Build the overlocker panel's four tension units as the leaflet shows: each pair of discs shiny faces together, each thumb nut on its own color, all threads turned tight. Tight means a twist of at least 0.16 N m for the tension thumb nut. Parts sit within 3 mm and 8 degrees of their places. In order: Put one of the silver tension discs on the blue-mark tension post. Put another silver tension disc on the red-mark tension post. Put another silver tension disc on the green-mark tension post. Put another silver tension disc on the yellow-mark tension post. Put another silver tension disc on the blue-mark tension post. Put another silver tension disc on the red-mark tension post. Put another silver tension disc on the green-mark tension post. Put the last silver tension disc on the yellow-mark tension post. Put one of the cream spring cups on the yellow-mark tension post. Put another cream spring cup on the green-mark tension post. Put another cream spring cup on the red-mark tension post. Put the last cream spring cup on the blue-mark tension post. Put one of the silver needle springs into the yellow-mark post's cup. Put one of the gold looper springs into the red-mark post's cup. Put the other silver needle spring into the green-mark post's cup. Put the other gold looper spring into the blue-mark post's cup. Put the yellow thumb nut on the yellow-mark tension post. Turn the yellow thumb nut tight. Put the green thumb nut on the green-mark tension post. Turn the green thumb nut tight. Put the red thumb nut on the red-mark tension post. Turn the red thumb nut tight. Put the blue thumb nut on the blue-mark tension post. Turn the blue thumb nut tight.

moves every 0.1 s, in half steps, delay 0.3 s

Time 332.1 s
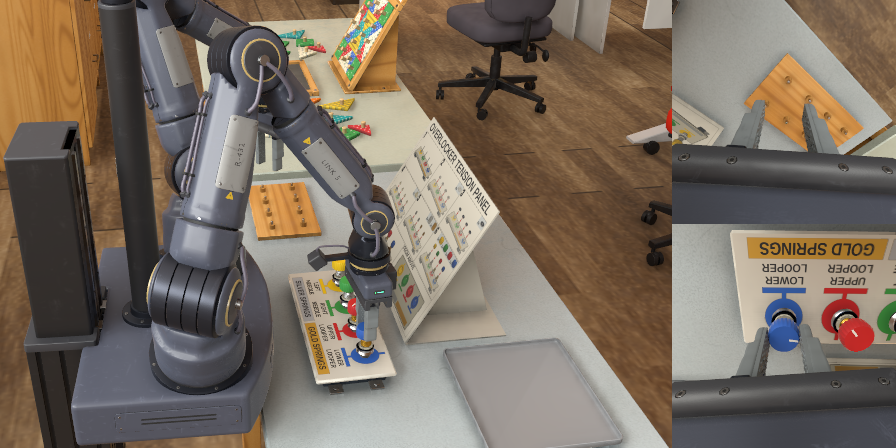C529 R516722560500600500503500600031e467602558 L469699675500600500426500567039e416596638

R497500497500616500500e470538555
R497500497500616500500
R497500497500616500500
R497500497500616500500e475544550
R497500497500616500500
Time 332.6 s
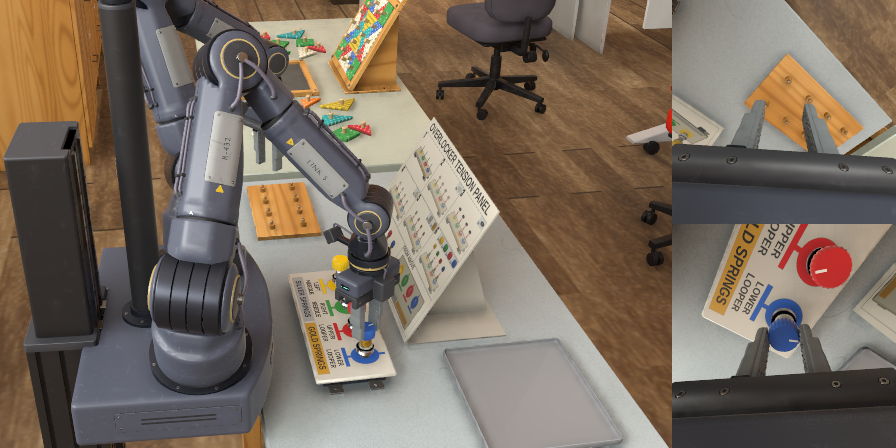C529 R516722560500600500587500549031e460610571 L469699675500600500426500567039e416596638

R499500499500616500500
R499500499500618500500e481546540
R499500499500608500510
R499500499500570500508
hold
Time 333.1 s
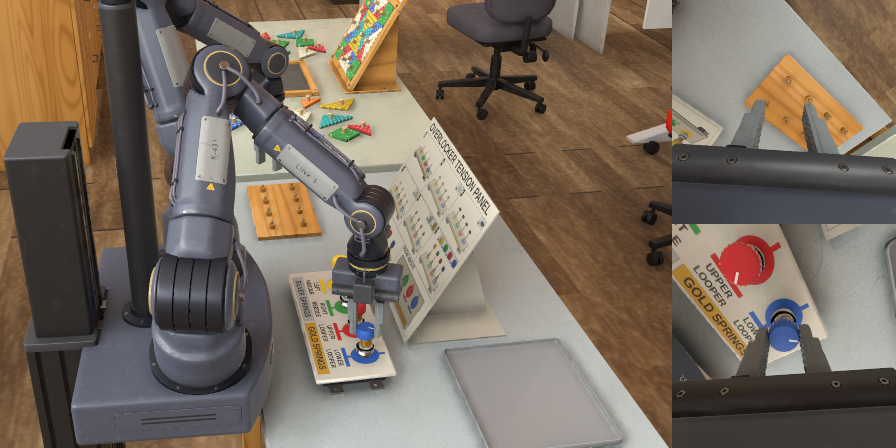C529 R516722560500600500591500459031e454621582 L469699675500600500426500567039e416596638

R499500499500504500500
hold
hold
hold
hold
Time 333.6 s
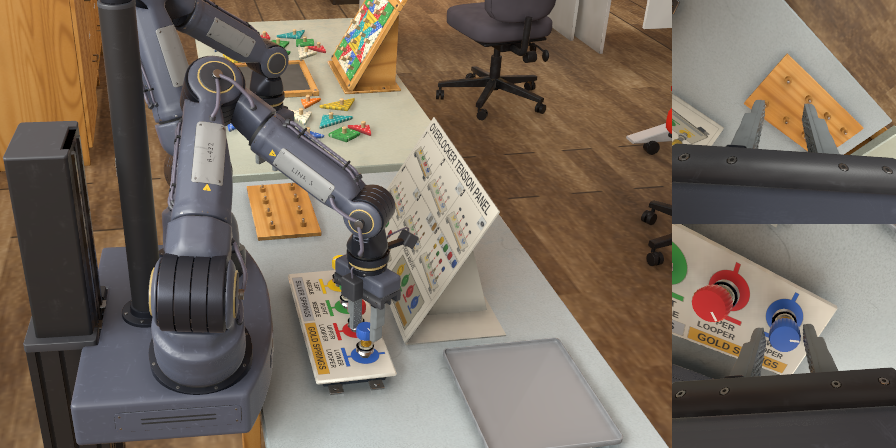C529 R516722560500600500567500426039e453624585 L468699675500600500426500567039e416596638

R500500497500456500500e505488489
R500500497500412500500
R497498497500386500500
R497498497500388500500e517458464
R499500499500388500500
R500500497500388500500
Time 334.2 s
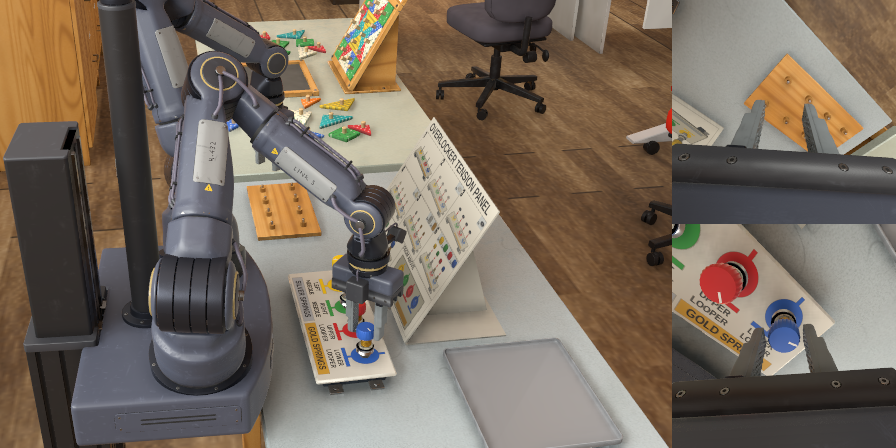C529 R516722560500600500597500476039e455619580 L469699675500600500426500567039e416596638

R499498499500386500500e523462456
R499498499500388500500
R499500499500386500500
R500500497500386500500e527470451
R500498497500384500500
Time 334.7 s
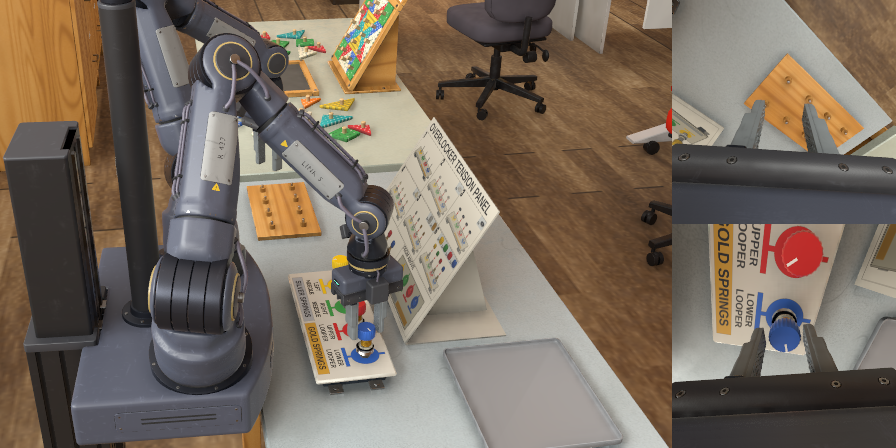C529 R516722560500600500573500568039e460609570 L468699675500600500426500567039e416596638

R499498499500386500500
R499498499500388500500
R499500499500386500500e530480454
R500500497500386500500
R500500497500390500500
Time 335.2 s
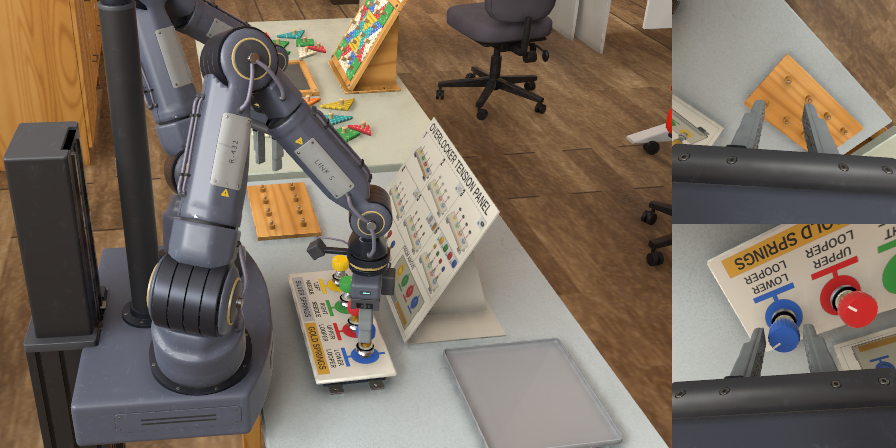C529 R516722560500600500480500598039e468602556 L469699675500600500426500567039e416596638

R497498497500386500500
R499498499500386500500e526492458
R497500497500386500500
R499500499500388500500
R499498499500386500500
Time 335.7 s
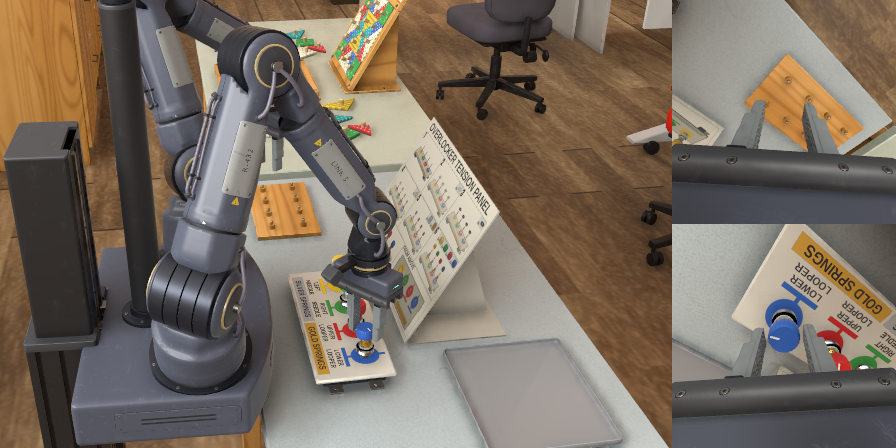C529 R516722560500600500411500545039e476598544 L469699675500600500426500567039e416596638

R500498497500386500500e523498464
R500500497500388500500
R497500497500388500500
R499498499500388500500
R497498497500386500500
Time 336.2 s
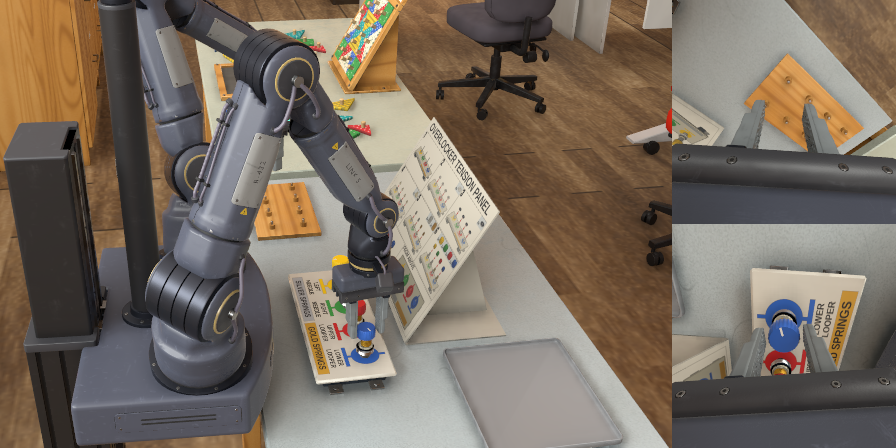C529 R516722560500600500419500442039e482597535 L469699675500600500426500567039e416596638

R499500499500386500500e523506467
R499500499500396500500
R499500499500432500500
R499498499501474501500
hold
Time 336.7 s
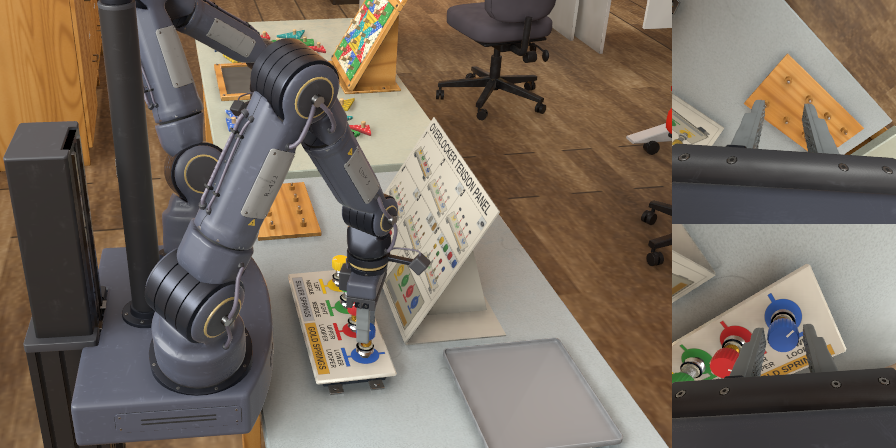C529 R516722560500600499501499400039e489599525 L469699675500600500426500567039e416596638

R499498499501502499482
hold
R499500499500500500500
hold
hold
